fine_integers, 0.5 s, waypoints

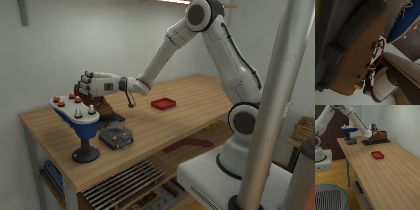R 748 307 143, 95 32 1, -32 95 1, 0, tips 21 56 154, 26 76 157, 9 63 94, -14 60 83, -31 58 75. Base. Camera -253 597 445, 75 -55 -37, -58 -82 4
74800,30704,14280,-2442,15442,2588,0,2107,5646,15411,2619,7553,15738,901,6311,9365,-1414,5968,8320,-3073,5757,7514,0,0,0

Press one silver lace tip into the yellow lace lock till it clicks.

74942,30717,14135,-2453,15452,2542,0,2607,7104,14659,2953,5948,14738,903,6310,9118,-1413,6069,8072,-3040,5859,7370,10,0,2
